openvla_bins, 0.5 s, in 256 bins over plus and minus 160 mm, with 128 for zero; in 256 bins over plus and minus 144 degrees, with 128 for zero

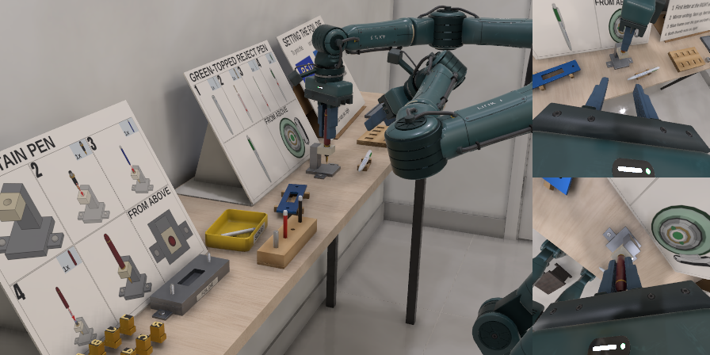R 139 -103 1706, 1 94 34, -61 -27 75, 15. L 237 -116 1568, -47 40 79, 78 -22 58, 45. Camera 579, 0 -94 -34

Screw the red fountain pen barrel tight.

128 128 128 128 128 128 52 128 128 128 128 128 128 104
